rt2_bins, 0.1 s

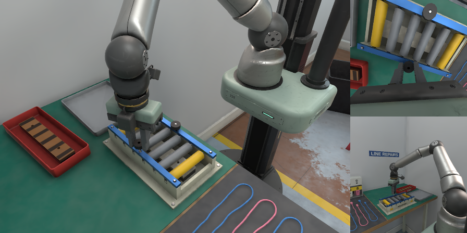R 550 5 87, 0 0 -100, -43 90 0, 24. Base. Camera 786 392 539, -52 -57 -64, -73 68 -1

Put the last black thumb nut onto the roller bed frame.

0 127 128 127 128 128 128 255 128 128 128
